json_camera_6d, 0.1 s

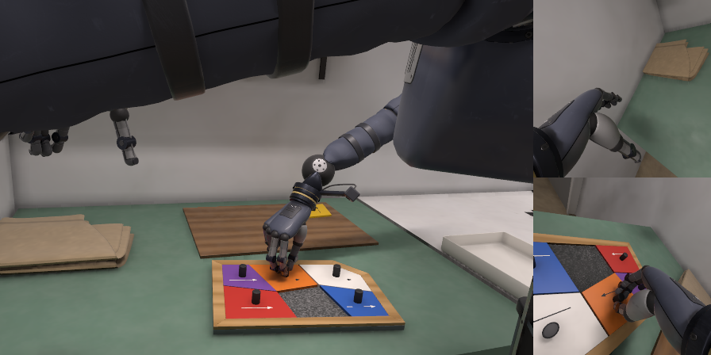R 41 190 894, -8 97 24, -66 12 -74, 12, tips 15 35 124, 24 62 125, 6 61 125, -10 43 56, -22 42 51. L -226 -35 540, -7 96 27, 96 14 -26, 96, tips 15 12 123, 21 -106 124, 4 -106 125, -13 -107 122, -28 -104 102. Base. Camera 456, 7 -96 -27
{"right": {"position": [0.041, 0.190, 0.894], "rotation": [0.750, 0.218, -0.625, -0.656, 0.125, -0.744], "gripper": 0.012, "thumb": [0.015, 0.035, 0.124], "index": [0.024, 0.062, 0.125], "middle": [0.006, 0.061, 0.125], "ring": [-0.010, 0.043, 0.056], "little": [-0.022, 0.042, 0.051]}, "left": {"position": [-0.226, -0.035, 0.540], "rotation": [0.287, -0.236, 0.928, 0.955, 0.142, -0.260], "gripper": 0.096, "thumb": [0.015, 0.012, 0.123], "index": [0.021, -0.106, 0.124], "middle": [0.004, -0.106, 0.125], "ring": [-0.013, -0.107, 0.122], "little": [-0.028, -0.104, 0.102]}, "base": [0.000, 0.000, 0.000]}

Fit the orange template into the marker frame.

{"right": {"position": [0.041, 0.189, 0.894], "rotation": [0.750, 0.217, -0.625, -0.656, 0.125, -0.744], "gripper": 0.014, "thumb": [0.015, 0.033, 0.124], "index": [0.024, 0.064, 0.125], "middle": [0.006, 0.063, 0.125], "ring": [-0.010, 0.043, 0.056], "little": [-0.021, 0.041, 0.052]}, "left": {"position": [-0.226, -0.035, 0.540], "rotation": [0.287, -0.236, 0.928, 0.955, 0.142, -0.259], "gripper": 0.096, "thumb": [0.015, 0.012, 0.123], "index": [0.021, -0.106, 0.124], "middle": [0.004, -0.106, 0.125], "ring": [-0.013, -0.107, 0.122], "little": [-0.028, -0.104, 0.102]}, "base": [0.000, 0.000, 0.000]}
